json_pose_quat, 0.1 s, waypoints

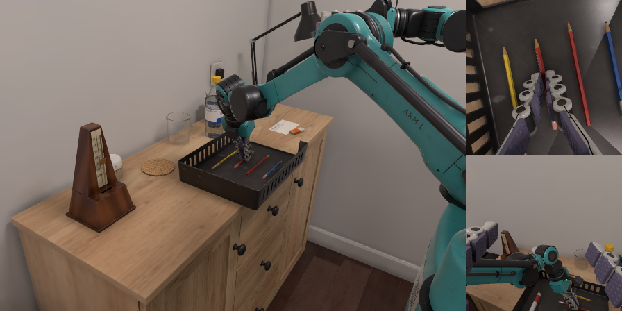R 468 -229 444, 92 39 -7, 36 -89 -29, 116. L 645 -252 29, 0 -41 -91, -100 0 0, 6. Camera 174 667 562, 43 -77 -46, -86 -51 6
{"right": {"position": [0.468, -0.229, 0.444], "rotation": [0.235, -0.731, -0.038, -0.640], "gripper": 0.116}, "left": {"position": [0.645, -0.252, 0.029], "rotation": [0.151, 0.691, -0.691, 0.149], "gripper": 0.006}}

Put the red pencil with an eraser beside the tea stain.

{"right": {"rotation": [0.234, -0.731, -0.038, -0.640]}, "left": {"position": [0.645, -0.252, 0.046], "gripper": 0.000}}
